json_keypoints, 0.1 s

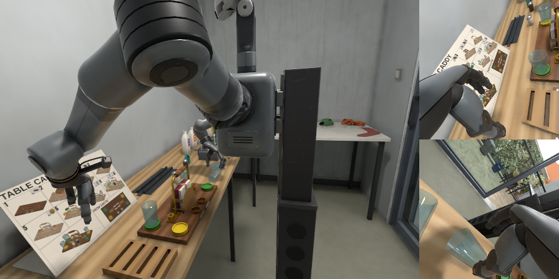R 276 -328 85, 4 31 -95, -99 11 0, 70, tips 17 3 124, 27 89 125, 6 90 125, -16 90 121. L 439 348 229, -1 0 -100, -71 71 0, 72, tips 17 -2 123, 28 -90 125, 6 -91 124, -13 -40 66. Base. Camera -45 722 545, 30 -91 -27, -95 -29 -6
{"right": {"points": [271.8, -365.8, 198.7, 320.8, -333.1, 84.9, 231.7, -323.0, 84.8], "thumb": [16.9, 3.5, 123.5], "index": [27.4, 89.4, 124.9], "middle": [5.6, 90.1, 124.9], "ring": [-16.5, 90.5, 121.5]}, "left": {"points": [439.3, 348.2, 349.3, 406.2, 380.8, 229.5, 471.2, 315.6, 229.1], "thumb": [16.6, -2.2, 123.5], "index": [27.5, -90.4, 124.9], "middle": [5.6, -91.1, 124.5], "ring": [-13.1, -40.2, 66.5]}, "base": [0.0, 0.0, 0.000]}

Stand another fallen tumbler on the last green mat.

{"right": {"points": [274.3, -365.7, 197.0, 323.6, -333.2, 83.1, 233.8, -323.0, 83.1], "thumb": [17.1, 3.5, 123.5], "index": [27.5, 89.6, 124.9], "middle": [5.6, 90.2, 124.9], "ring": [-16.2, 90.6, 121.5]}, "left": {"points": [439.3, 348.4, 349.2, 406.0, 381.2, 229.4, 471.3, 315.6, 229.1], "thumb": [16.7, -1.7, 123.4], "index": [27.8, -90.5, 124.9], "middle": [5.6, -91.9, 124.1], "ring": [-13.3, -40.2, 66.6]}}
